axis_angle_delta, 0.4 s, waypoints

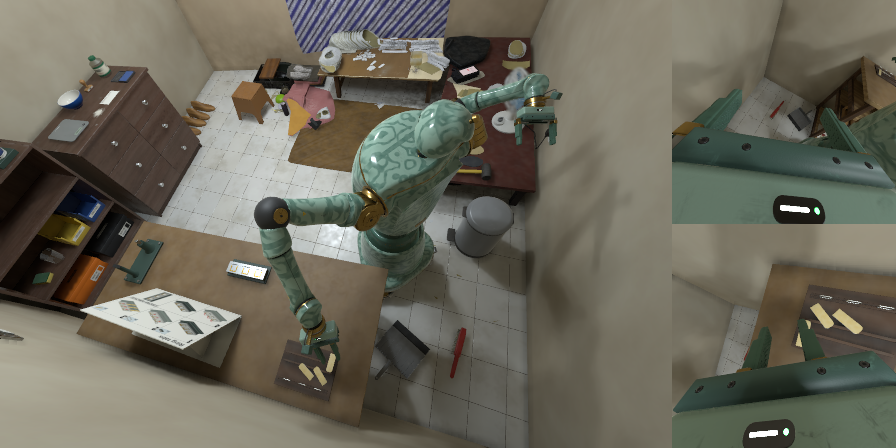R 359 -591 128, 60 -17 -78, -41 -90 -12, 38. L 249 450 221, 69 -58 -44, -59 -80 13, 110. Base. Camera 513 -500 1141, -45 18 -87, 59 79 -14

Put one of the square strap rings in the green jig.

right position: -1.8 -8.8 -1.1; rotation: -0.05 0.27 -0.96 27.8
left position: 0.0 0.0 0.0
